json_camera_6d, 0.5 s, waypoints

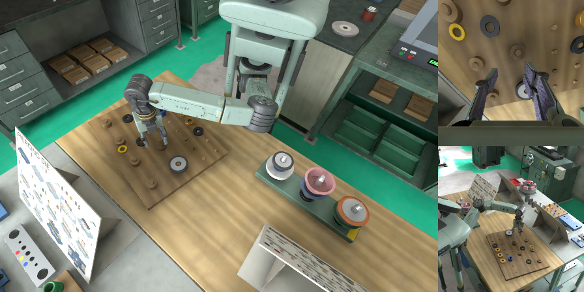R -236 -22 875, -4 56 83, 91 -32 26, 52. Base. Camera 835, 5 -57 -82
{"arm": {"position": [-0.236, -0.022, 0.875], "rotation": [-0.410, -0.765, 0.497, 0.911, -0.321, 0.258], "gripper": 0.052}, "base": [0.000, 0.000, 0.000]}

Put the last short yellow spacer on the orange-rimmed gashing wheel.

{"arm": {"position": [-0.386, -0.018, 0.904], "rotation": [-0.271, -0.800, 0.535, 0.961, -0.196, 0.194], "gripper": 0.052}, "base": [0.000, 0.000, 0.000]}
